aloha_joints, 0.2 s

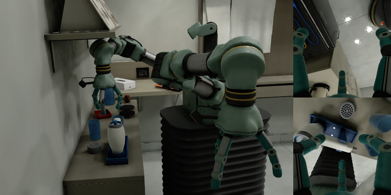R joints 121 9 -103 80 -92 107 -38, 493 3 193, 0 0 -100, -33 -94 0, 79, tips 0 -48 146, 41 24 146, -41 24 147. L joints 118 20 73 83 22 123 118, 268 637 222, 0 0 -100, 0 -100 0, 142, tips 0 82 147, 71 -41 147, -71 -41 147. Torso joints 212. Base. Camera 579 1128 545, -22 -94 -27, -97 24 -4
[2.067, 0.352, 1.268, 1.450, 0.376, 2.149, 2.056, 1.00, 0.000, 0.082, 0.147, 0.071, -0.041, 0.147, -0.071, -0.041, 0.147, 2.118, 0.158, -1.798, 1.395, -1.614, 1.875, -0.661, 0.56, 0.000, -0.048, 0.146, 0.041, 0.024, 0.146, -0.041, 0.024, 0.147, 0.212, 0.000, 0.000, 0.000]

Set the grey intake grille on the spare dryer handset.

[2.067, 0.353, 1.268, 1.450, 0.376, 2.149, 2.056, 1.00, 0.000, 0.082, 0.147, 0.071, -0.041, 0.147, -0.071, -0.041, 0.147, 2.106, 0.136, -1.832, 1.298, -1.616, 1.889, -0.957, 0.56, 0.000, -0.048, 0.146, 0.041, 0.024, 0.146, -0.042, 0.024, 0.147, 0.212, 0.000, 0.000, 0.000]
